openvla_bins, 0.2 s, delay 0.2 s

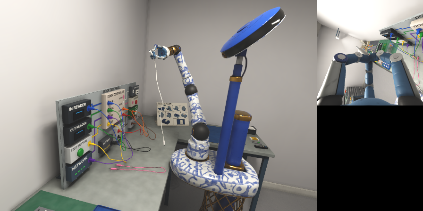R -39 -321 1069, -67 36 -65, 10 91 40, 0, tips 0 -9 131, 8 1 134, -8 1 134. Base. Camera 663, 8 -97 -24

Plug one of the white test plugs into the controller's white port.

128 128 128 128 128 128 23 128 128 128 128 128 128 128 128 128 128 128 128
